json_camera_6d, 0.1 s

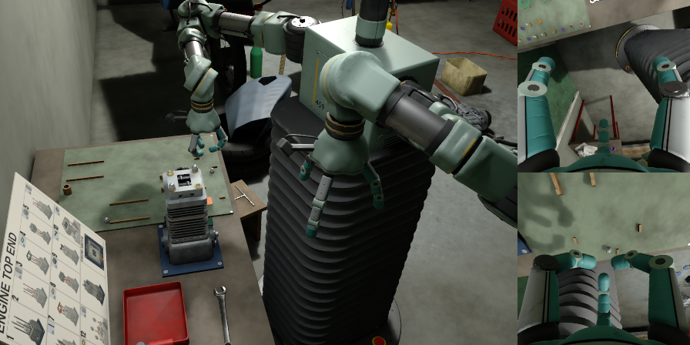R -158 -62 1459, -3 77 64, 48 -55 69, 24, tips 0 -21 133, 17 10 133, -17 10 133. L 127 50 869, -3 77 64, -51 -56 65, 142, tips 0 82 147, 71 -41 147, -71 -41 147. Base. Camera 971, 3 -77 -63
{"right": {"position": [-0.158, -0.062, 1.459], "rotation": [-0.879, -0.322, 0.352, 0.477, -0.550, 0.686], "gripper": 0.024, "thumb": [0.000, -0.021, 0.133], "index": [0.017, 0.010, 0.133], "middle": [-0.017, 0.010, 0.133]}, "left": {"position": [0.127, 0.050, 0.869], "rotation": [-0.859, 0.304, -0.412, -0.511, -0.558, 0.653], "gripper": 0.142, "thumb": [0.000, 0.082, 0.147], "index": [0.071, -0.041, 0.147], "middle": [-0.071, -0.041, 0.147]}, "base": [0.000, 0.000, 0.000]}

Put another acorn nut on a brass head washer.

{"right": {"position": [-0.154, -0.048, 1.481], "rotation": [-0.880, -0.322, 0.350, 0.475, -0.550, 0.687], "gripper": 0.025, "thumb": [0.000, -0.020, 0.133], "index": [0.017, 0.011, 0.133], "middle": [-0.018, 0.011, 0.133]}, "left": {"position": [0.127, 0.050, 0.869], "rotation": [-0.859, 0.305, -0.412, -0.511, -0.559, 0.653], "gripper": 0.142, "thumb": [0.000, 0.082, 0.147], "index": [0.071, -0.041, 0.147], "middle": [-0.071, -0.041, 0.147]}, "base": [0.000, 0.000, 0.000]}
